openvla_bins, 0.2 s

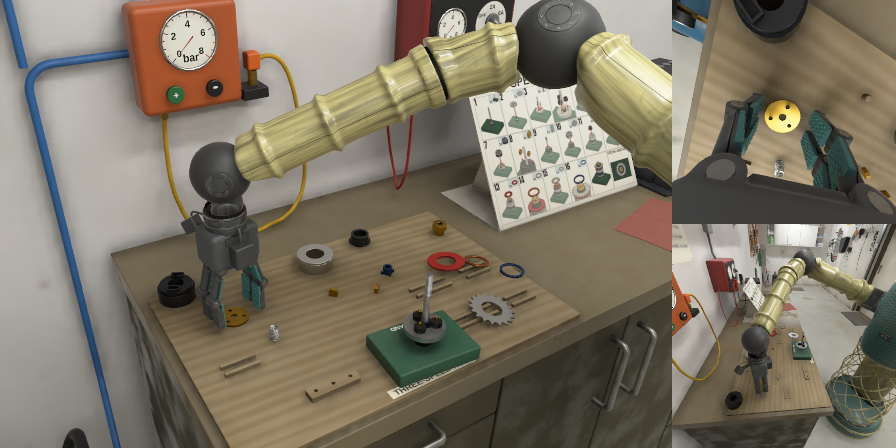R -162 127 1002, 0 86 51, 76 -33 56, 61. Camera 654, 1 -86 -51

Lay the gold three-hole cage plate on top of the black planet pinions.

127 135 131 128 128 128 138
